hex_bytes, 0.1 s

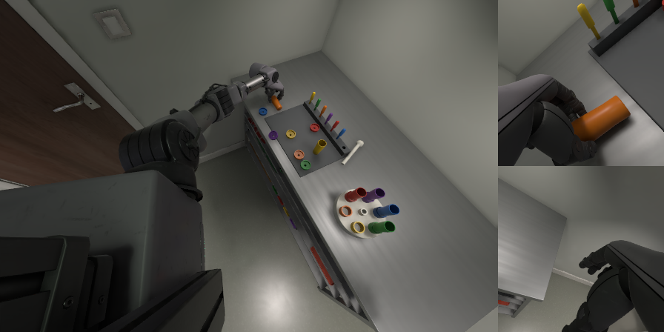R 380 390 -393, 0 100 0, 99 0 15, 96, tips 15 -12 123, 26 105 124, 5 106 125, -16 106 122, -40 102 103. L 145 733 739, -1 100 2, -91 0 -41, 31, tips 15 -23 124, 22 -69 126, 5 -70 125, -11 -40 63, -27 -37 57. Base. Head 81 66. Camera 1617, 0 91 41, 100 0 0

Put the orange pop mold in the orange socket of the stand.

8008008008008008000008008008008008008008008008008008008008008008008308097B280C7E681CD5C8008008008008008008008008008008007F47FF7FE7EC800800800800800
